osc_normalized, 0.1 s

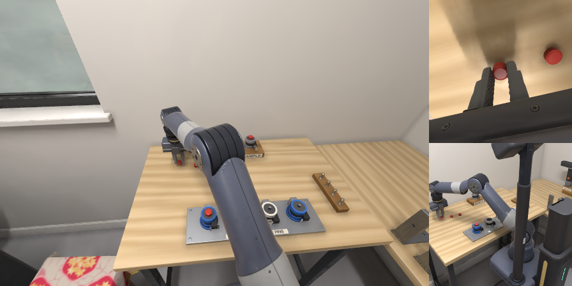R 608 254 33, 0 0 -100, 0 -100 0, 20. Base. Camera 28 147 583, 78 -7 -62, -9 -100 0

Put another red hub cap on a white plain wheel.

[-0.097, -0.074, 0.036, 0.000, 0.000, 0.000, 1.00, 0.000, 0.000, 0.000]
